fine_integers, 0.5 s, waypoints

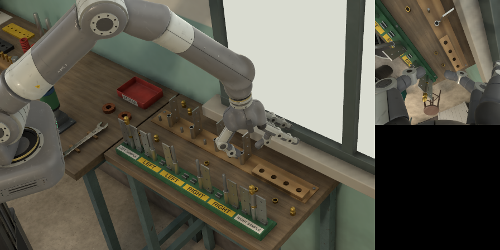R 656 -50 172, 6 0 -100, 100 -5 6, 42, tips 0 -40 166, 30 124 157, 0 25 161, -30 122 159. Camera 301 -1243 1365, 12 75 -65, 95 -28 -14
65576,-5047,17190,22453,21356,711,4220,0,-4045,16625,3034,12449,15686,0,2505,16059,-3034,12208,15939

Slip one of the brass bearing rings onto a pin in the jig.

65873,-5184,14136,25244,17763,551,2999,0,-2983,15816,3034,12374,15754,0,2418,16066,-3034,12567,15596
